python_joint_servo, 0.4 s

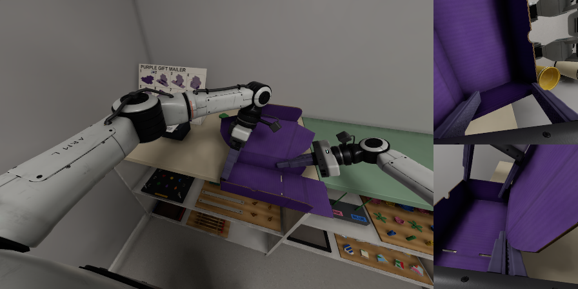R joints 64 40 -70 62 131 -68 -85, 568 -122 909, 3 86 -51, 100 -3 1, 2. L joints 89 3 -91 54 96 -107 -46, 489 62 928, -28 18 -94, -95 11 30, 106. Torso joints 361. Base. Head 15 42. Camera 148 21 1337, 72 19 -67, 26 -97 0
right.servo_j([1.121, 0.699, -1.228, 1.086, 2.288, -1.186, -1.486])
right.gripper.move(0.002)
left.servo_j([1.551, 0.052, -1.590, 0.950, 1.676, -1.866, -0.794])
left.gripper.move(0.106)
torso.move(0.361)
base.move(0.000, 0.000, 0.000)
head.move(0.261, 0.732)

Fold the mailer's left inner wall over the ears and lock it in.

right.servo_j([1.122, 0.690, -1.230, 1.067, 2.288, -1.198, -1.490])
right.gripper.move(0.000)
left.servo_j([1.530, 0.075, -1.598, 0.999, 1.654, -1.818, -0.772])
left.gripper.move(0.105)
torso.move(0.359)
head.move(0.260, 0.732)
